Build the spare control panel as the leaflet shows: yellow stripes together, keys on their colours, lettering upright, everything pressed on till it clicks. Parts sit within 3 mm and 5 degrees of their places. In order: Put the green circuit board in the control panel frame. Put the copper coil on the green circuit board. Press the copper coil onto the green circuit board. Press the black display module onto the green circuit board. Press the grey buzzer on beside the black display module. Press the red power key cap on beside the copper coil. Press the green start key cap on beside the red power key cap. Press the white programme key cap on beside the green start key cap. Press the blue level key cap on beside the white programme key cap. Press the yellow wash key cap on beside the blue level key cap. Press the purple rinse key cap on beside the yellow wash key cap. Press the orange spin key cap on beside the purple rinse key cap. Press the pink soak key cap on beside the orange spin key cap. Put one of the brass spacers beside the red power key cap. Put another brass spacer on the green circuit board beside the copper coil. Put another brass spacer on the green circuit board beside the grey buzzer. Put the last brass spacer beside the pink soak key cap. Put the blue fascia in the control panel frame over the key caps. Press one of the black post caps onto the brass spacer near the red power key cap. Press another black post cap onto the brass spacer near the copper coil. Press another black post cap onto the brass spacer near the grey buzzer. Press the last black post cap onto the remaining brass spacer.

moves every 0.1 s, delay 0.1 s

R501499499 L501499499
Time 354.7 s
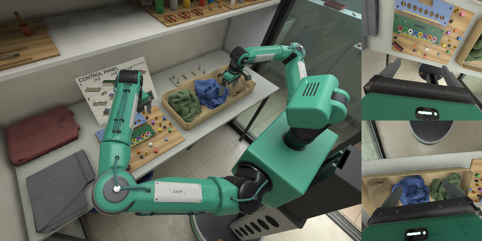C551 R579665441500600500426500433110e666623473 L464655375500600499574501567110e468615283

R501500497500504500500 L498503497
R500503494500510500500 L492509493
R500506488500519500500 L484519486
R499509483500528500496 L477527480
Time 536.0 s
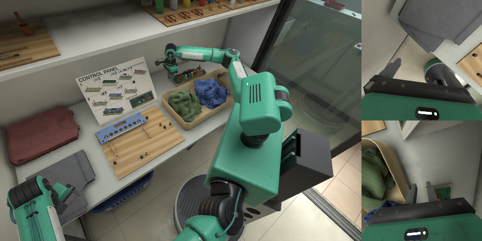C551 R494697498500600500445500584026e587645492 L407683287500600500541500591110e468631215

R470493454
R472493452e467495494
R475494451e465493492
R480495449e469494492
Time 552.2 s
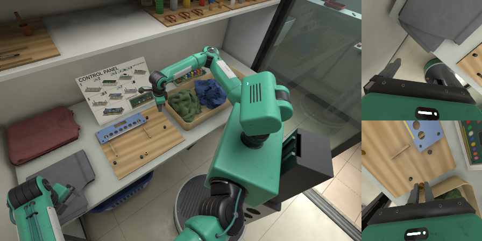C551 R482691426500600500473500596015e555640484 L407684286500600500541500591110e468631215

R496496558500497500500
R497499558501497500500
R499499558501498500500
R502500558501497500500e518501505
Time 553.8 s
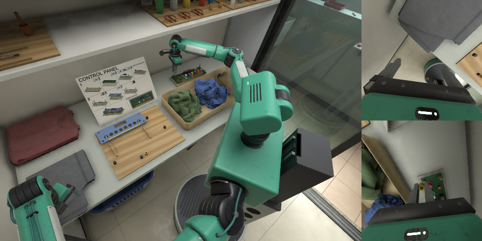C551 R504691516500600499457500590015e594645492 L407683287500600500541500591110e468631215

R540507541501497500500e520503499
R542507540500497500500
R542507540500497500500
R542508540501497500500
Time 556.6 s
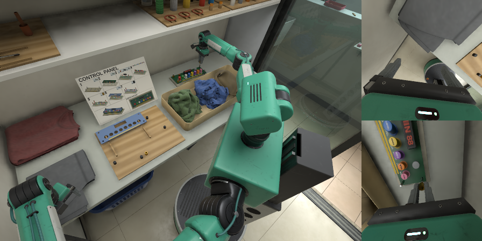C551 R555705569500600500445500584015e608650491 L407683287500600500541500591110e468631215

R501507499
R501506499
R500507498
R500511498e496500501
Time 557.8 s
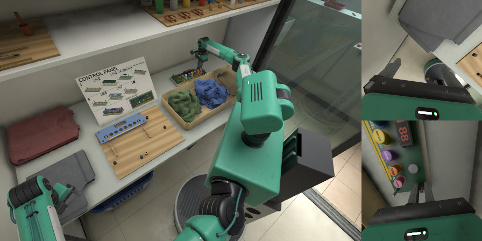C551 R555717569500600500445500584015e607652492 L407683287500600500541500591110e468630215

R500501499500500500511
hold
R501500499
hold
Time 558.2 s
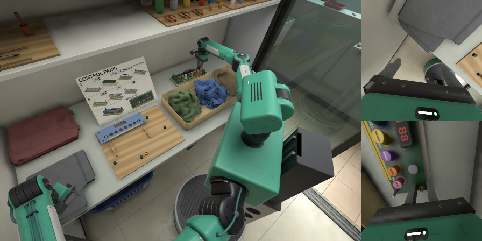C551 R555718569500600500445500584026e606652492 L407683287500600500541500591110e468630215

R501492499
R501480499
R499466497
R497454495
R489452487
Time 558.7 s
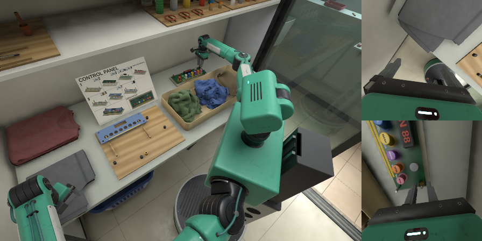C551 R555711569500600500445500584026e608650491 L407683287500600500541500591110e468630215

R478460476
R468474466
R463487460
R461496458
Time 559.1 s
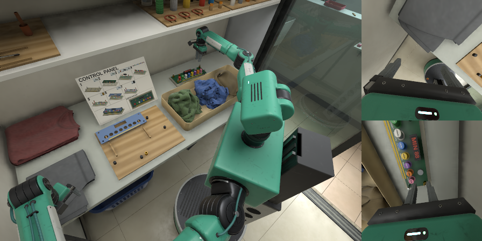C551 R547695560500600500445499584026e610647491 L407683287500600500541500591110e468630215

R461499458e492497501 Le499501502
R461499457
R461498457
R461499458
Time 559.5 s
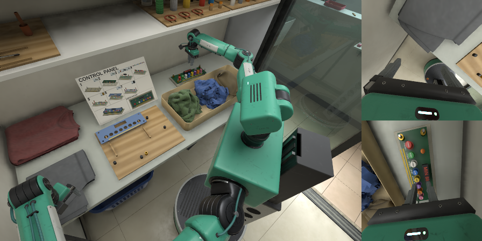C551 R530694543500600501445499584026e608646491 L407683287500600500541500591110e468630215

R461500458
R461500458
R461499458
R461499458e471495501
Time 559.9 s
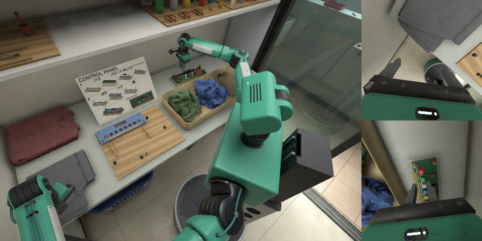C551 R514694526500600500445500584026e601646492 L407683287500600500541500591110e468630215

R461499458e470495500
R462498457e469495499
R463499457
R464499456
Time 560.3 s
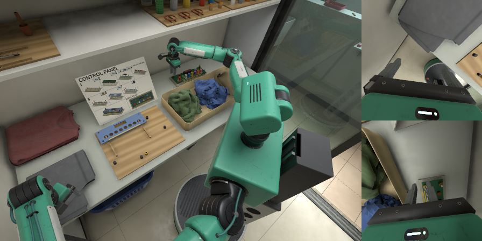C551 R497694508500600500445500584026e590645492 L407683287500600500541500591110e468630215

R465499455
R466499454
R468499453
R470499452
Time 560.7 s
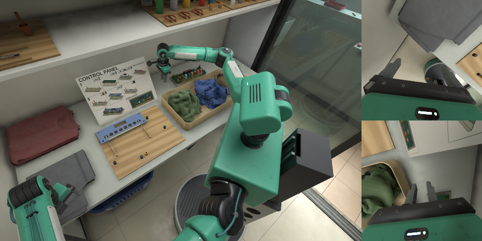C551 R482694490500600500445500584026e576644490 L407683287500600500541500591110e468630215

R472499451e464495490
R474499450
R476499449
R479500447
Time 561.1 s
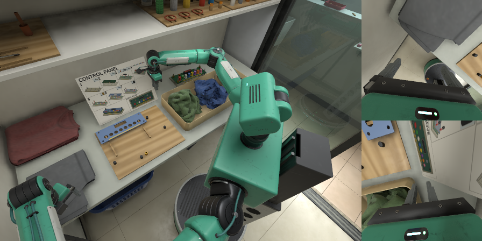C551 R470694469500600500446500584026e562642487 L407684287500600500541500591110e468631215

R482501446
R485502445
R489504445
R493505444
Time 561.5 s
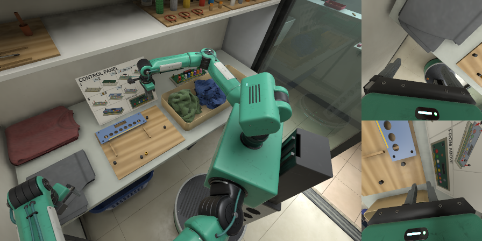C551 R462694447500600500445500584026e549642481 L407683287500600500541500591110e468631215

R496505444e473498484
R499507444
R501508444
R504509445
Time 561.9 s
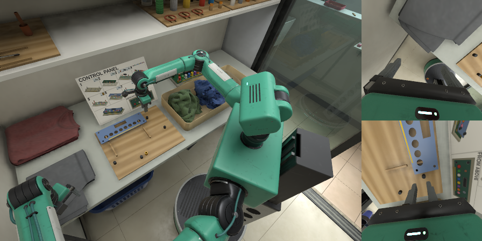C551 R460697423500600500445500584026e538642474 L407683286500600500541500591110e468630215

R506508445
R508509445
R508510445
R509510445
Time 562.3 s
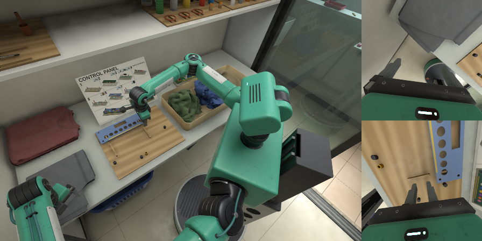C551 R462701400500600500445500584026e527644466 L407684286500600500541500591110e468630215

R510510445
R510512447
R508514449
R507517459e479507472
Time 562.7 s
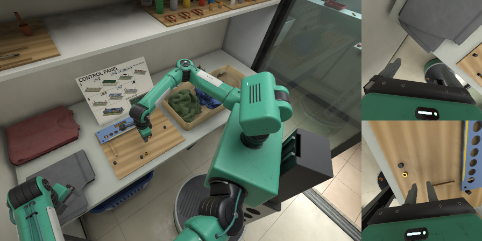C551 R465706377500600500445500584026e516646454 L407684286500600500541500591110e468630215

R505519475
R503515490
R502507497
hold
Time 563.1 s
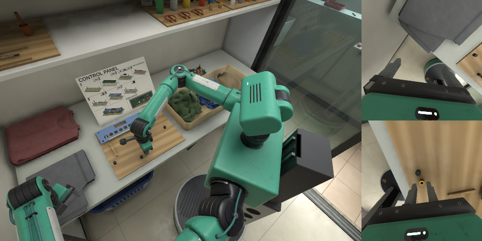C551 R467713365500600500445500584026e510649446 L407684286500600500541500591110e468630215

hold
hold
hold
R502500502
R503500503
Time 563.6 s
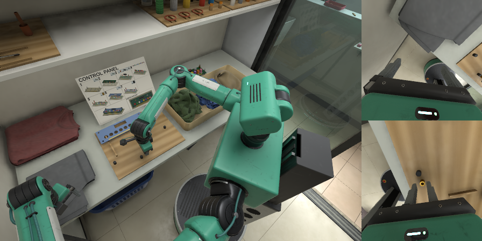C551 R467714364500600500445500584026e510649446 L407684286500600500541500591110e468630215

hold
hold
hold
R501505500
R502510501
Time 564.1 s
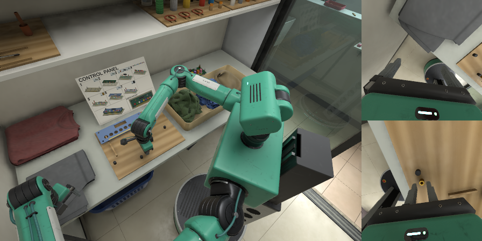C551 R467714365500600500445500584026e510649447 L407683286500600500541500591110e468630215

R502514501
R501513501
R501509500
R501505500
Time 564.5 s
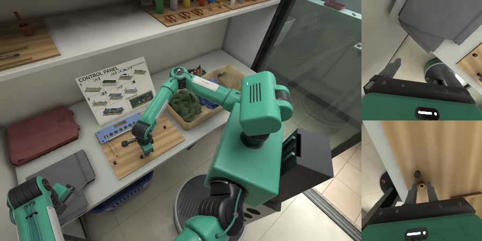C551 R467719365500600500445500584026e510652447 L407684286500600500541500591110e468630215

hold
hold
R502499501500500500474
hold
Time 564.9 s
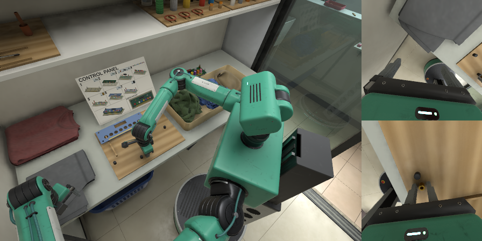C551 R467721365500600500445500584026e510653447 L407684286500600500541500591110e468630215

hold
hold
hold
hold
R501487500
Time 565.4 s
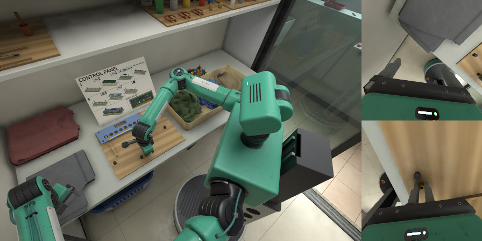C551 R467721365500600500445500584015e510653447 L407684286500600500541500591110e468630215

R501473501
R500457503
R500448506
R500446515
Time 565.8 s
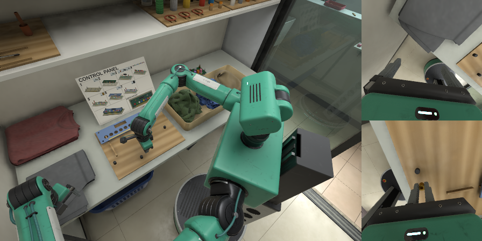C551 R467708366500600500445500584015e511648448 L407684286500600500541500591110e468630215

R499451525
R498464539
R497477550
R496489557
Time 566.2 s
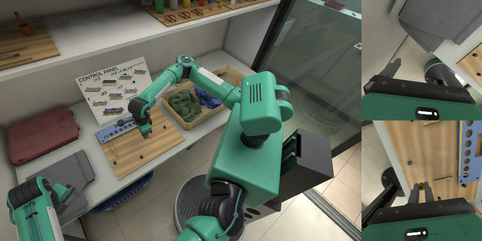C551 R466691378500600500445500584015e516638454 L407684286500600500541500591110e468630215

R496496558
R496500558
R496500558
R498499558
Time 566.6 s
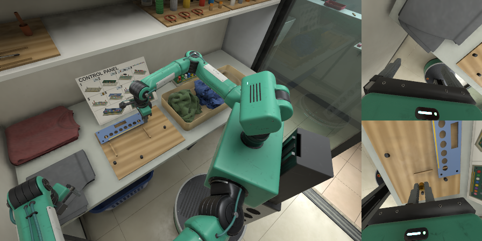C551 R464689402500600500445500584015e528639467 L407684286500600500541500591110e468630215

R500499559e527501520
R503499559e528500519
R506499559
R510499558
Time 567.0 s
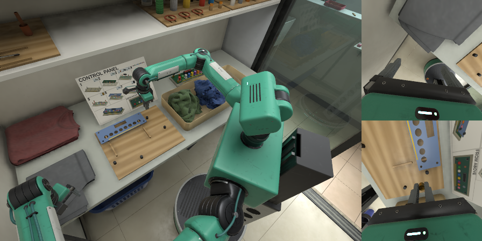C551 R463689426500600500445500584015e540640476 L407684286500600500541500591110e468630215

R513500557
R516500556
R519499555
R524499553
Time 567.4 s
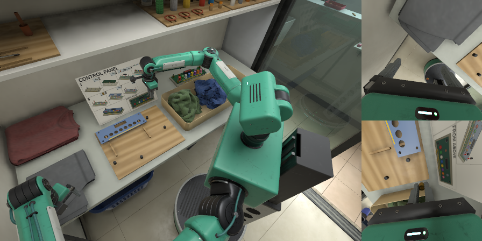C551 R468689450500600500445500584015e554641483 L407683287500600500541500591110e468630215

R528499552e535501512
R531500550e537502511
R533501549e536502509
R535503547
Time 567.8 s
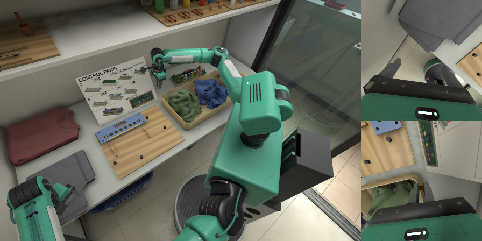C551 R480689472500600500445500584015e569642489 L407683287500600500541500591110e468630215

R537503545
R539503543
R540504542
R541505541
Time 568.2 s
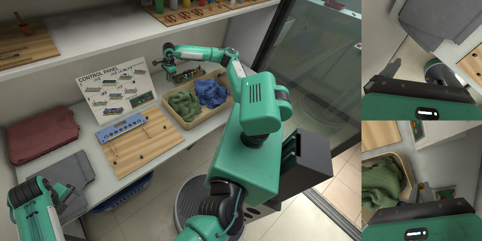C551 R495691491500600500445500584015e586644492 L407683287500600500541500591110e468630215

R542505541
R543506539
R544506538
R544506537
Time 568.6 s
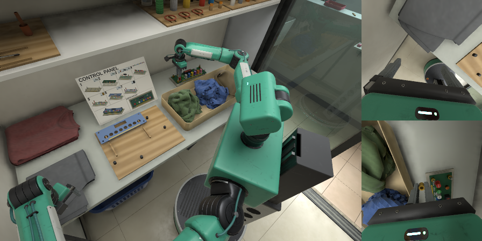C551 R510693506500600500445500584015e602647492 L407683287500600500541500591110e468630215

R544506538
R544506538
R544506537
R544506537
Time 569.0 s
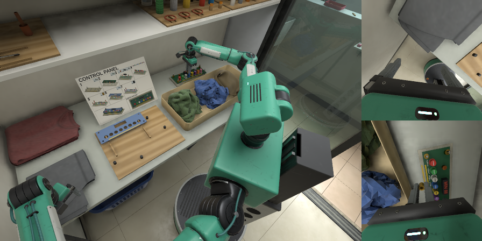C551 R530697524500600500445500584015e615649490 L407683287500600500541500591110e468630215

R544506537
R543506537
R543506537
R543506536
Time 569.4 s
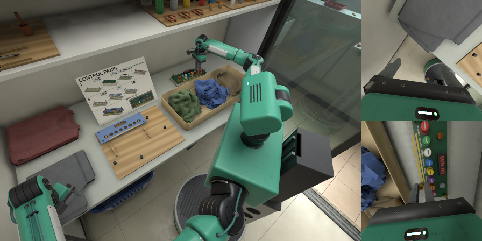C551 R548700540500600500445500584015e624650488 L407683287500600500541500591110e468630215

R541506534
R532506527
R522505518
R511502508
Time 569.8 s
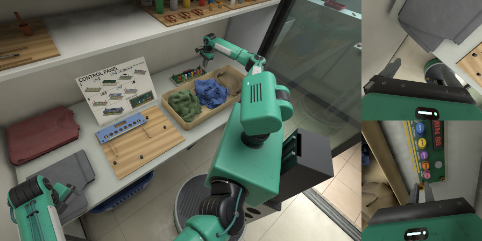C551 R563703554500600500445500584015e628650486 L407683287500600500541500591110e468630215

R504500502
hold
hold
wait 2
R499498497
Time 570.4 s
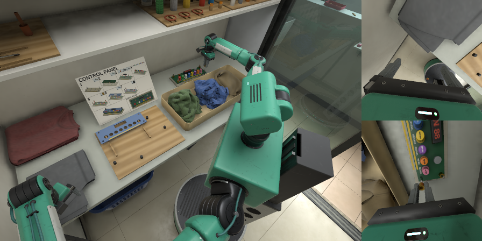C551 R564704555500600500445500584015e628650486 L407683287500600500541500591110e468630215

hold
hold
hold
R501503499
R502508500
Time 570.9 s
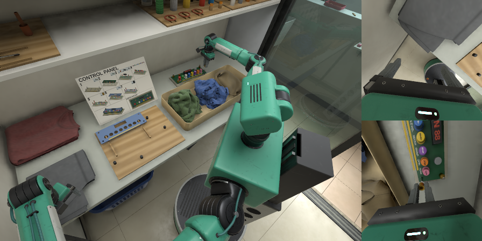C551 R564703555500600500445500584015e628650486 L407683287500600500541500591110e468630215

R502510500
R501509499
R500507498
R500506499
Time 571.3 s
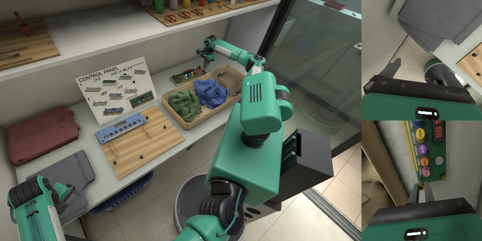C551 R564708555500600500445500584015e628651486 L407683287500600500541500591110e468630215

R501508499
R501511499
R501513499
R500513499
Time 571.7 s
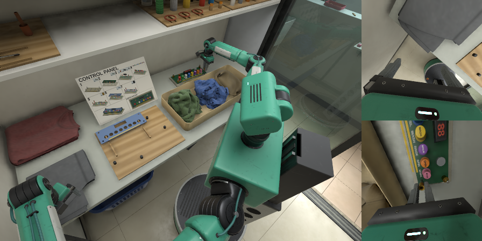C551 R564711555500600500445500584015e628651486 L407683287500600500541500591110e468630215

R500511499
R500508499
hold
hold
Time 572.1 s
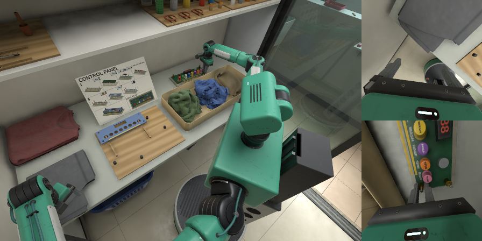C551 R564716555500600500445500584015e628651487 L407683287500600500541500591110e468630215

hold
R501500499500500500511
hold
hold
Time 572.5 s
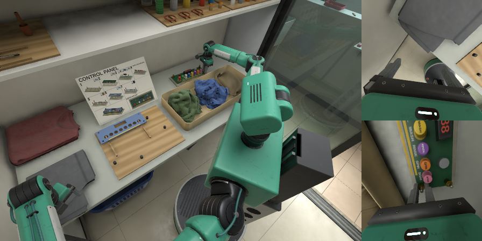C551 R564717555500600500445500584025e628651487 L407683287500600500541500591110e468630215

hold
R500496499
R500486499
R499474498500500500505
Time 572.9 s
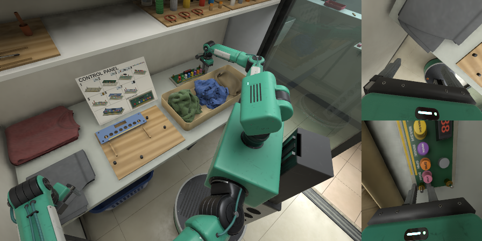C551 R564717555500600500445500584026e628651487 L407683287500600500541500591110e468630215

R493462492
R484458485500500500508
R472465476
R462476469500499500508
